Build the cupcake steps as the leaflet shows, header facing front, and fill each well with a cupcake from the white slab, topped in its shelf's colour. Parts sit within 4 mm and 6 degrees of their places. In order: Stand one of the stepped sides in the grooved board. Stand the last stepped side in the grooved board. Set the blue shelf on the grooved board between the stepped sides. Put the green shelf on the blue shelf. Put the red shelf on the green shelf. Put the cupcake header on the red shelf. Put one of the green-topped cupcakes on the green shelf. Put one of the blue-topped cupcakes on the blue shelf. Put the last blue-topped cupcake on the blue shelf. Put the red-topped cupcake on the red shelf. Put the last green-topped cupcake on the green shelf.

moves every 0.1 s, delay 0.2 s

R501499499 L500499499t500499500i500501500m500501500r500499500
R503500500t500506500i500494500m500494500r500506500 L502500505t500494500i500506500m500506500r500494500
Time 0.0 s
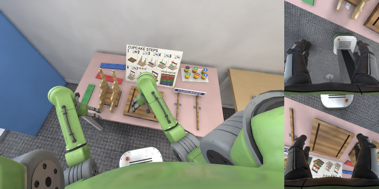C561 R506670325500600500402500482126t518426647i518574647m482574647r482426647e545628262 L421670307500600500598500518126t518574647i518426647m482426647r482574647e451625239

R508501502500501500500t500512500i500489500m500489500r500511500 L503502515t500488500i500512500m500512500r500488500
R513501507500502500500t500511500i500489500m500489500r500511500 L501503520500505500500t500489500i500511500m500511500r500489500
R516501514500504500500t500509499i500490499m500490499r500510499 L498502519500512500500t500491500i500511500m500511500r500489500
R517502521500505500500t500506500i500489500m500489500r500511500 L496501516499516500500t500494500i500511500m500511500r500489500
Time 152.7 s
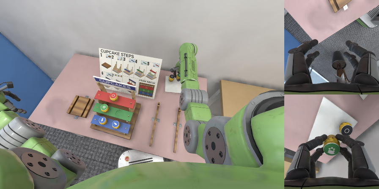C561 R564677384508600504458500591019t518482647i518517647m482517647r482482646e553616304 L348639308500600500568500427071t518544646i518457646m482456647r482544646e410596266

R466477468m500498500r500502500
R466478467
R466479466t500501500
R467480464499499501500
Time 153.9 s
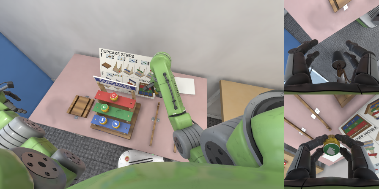C561 R521653337508600506439500580016t518484646i518516646m482516646r482483647e545614265 L348640308500600500568500427071t518544646i518457646m482456647r482544646e410596266

R469499457499486501500e508501482
R468502458499486500500e508503486
R466504460498486500500
R462505464498486501500
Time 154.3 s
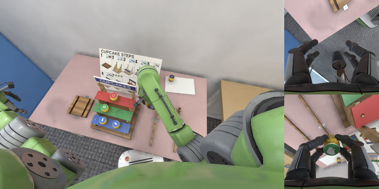C561 R506652316506599508422500563016t518484646i518516646m482516646r482483647e549615256 L348639308500600500568500427071t518544646i518457646m482456647r482544646e410596266

R459507469499486501500
R456509477499486501500
R452509485499486501500
R450509496499487501500
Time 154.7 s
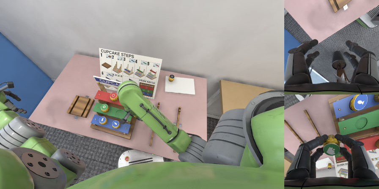C561 R490655305505600508412501547016t518484646i518516646m482516646r482483647e547615258 L348639308500600500568500427071t518544646i518457646m482456647r482544646e410596266

R452509505499488501500
R462510513500490501500
R475510518500492501500
R490511518500495502500
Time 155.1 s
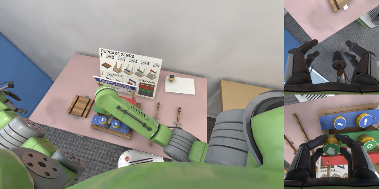C561 R470659307504600508405502531016t518484646i518516646m482516646r482483647e533616265 L348640308500600500568500427071t518544646i518457646m482456647r482544646e410596266

R500510515
R503506509
hold
hold
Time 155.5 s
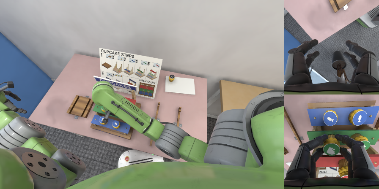C561 R467663313503600508404501527016t518484646i518516646m482516646r482483647e530618268 L348639308500600500568500427071t518544646i518457646m482456647r482544646e410596266

hold
hold
hold
hold
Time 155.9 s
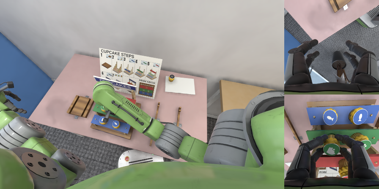C561 R467664313503600508404500527016t518484646i518516646m482516646r482483647e530618268 L348640308500600500568500427071t518544646i518457646m482456647r482544646e410596266

R503505500501500500500
R504511500
R503510500
R501506499
R501502499
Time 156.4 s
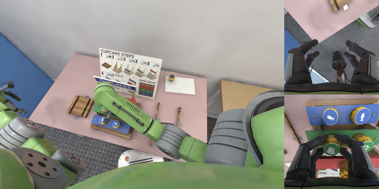C561 R468667313503600509404500527016t518484646i518516646m482516646r482483647e531620268 L348639308500600500568500427071t518544646i518457646m482456647r482544646e410596266

hold
hold
Rt500499500i500501500m500500501
R501500500t500495501i500504501m500504501r500497500
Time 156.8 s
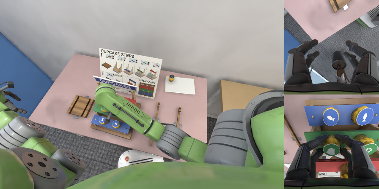C561 R468668313503600509404500527016t518484646i518516646m482516646r482483647e531620268 L348640308500600500568500427071t518544646i518457646m482456647r482544646e410596266

Rt500491500i500509500m500509500r500492500
Rt500491500i500509500m500509500r500491500
hold
hold
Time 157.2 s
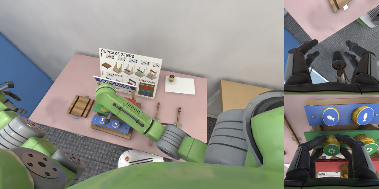C561 R468668314503600509404500527028t518477646i518521646m482521647r482478647e531620268 L348640308500600500568500427071t518544646i518457646m482456647r482544646e410596266

hold
Ri500501500m500501500
R501495499t500497500i500504500m500504500r500497500
R501488499
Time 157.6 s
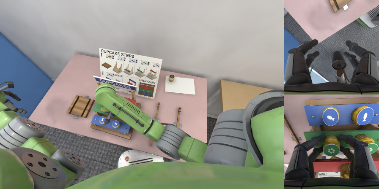C561 R468668314503600509404500527037t518473646i518526646m482526647r482474647e531620268 L348640308500600500568500427071t518544646i518457646m482456647r482544646e410596266

R501481499t500495500i500505500m500505500r500495500
R501476499t500491500i500509500m500509500r500490500
R501473497i500508500m500508500
R499473493e496489501
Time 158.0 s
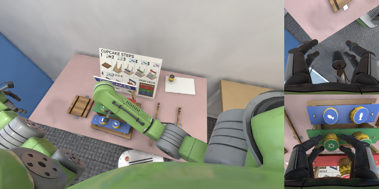C561 R468660313502600509404500527049t518467646i518532646m482532647r482468647e530617268 L348640308500600500568500427071t518544646i518457646m482456647r482544646e410596266

R496478483
R493487471
R491494462
R489498458
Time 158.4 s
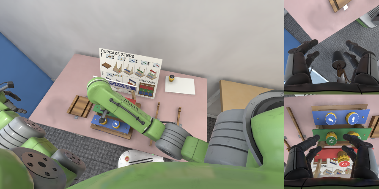C561 R466651306502600509404500527059t518462646i518537646m482537647r482462647e530612266 L348640308500600500568500427071t518544646i518457646m482456647r482544646e410596266

R491499463
R494498473
R497498484
R499499493
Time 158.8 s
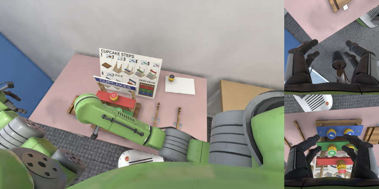C561 R462651291503600509404500527059t518462646i518537646m482537647r482462647e531610262 L348640308500600500568500427071t518544646i518457646m482456647r482544646e410596267

hold
hold
hold
hold
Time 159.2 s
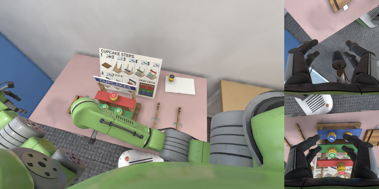C561 R461650289503600509404500527059t518462646i518537646m482537647r482462647e531610262 L348640308500600500568500427071t518544646i518457646m482456647r482544646e410596266

hold
hold
hold
hold
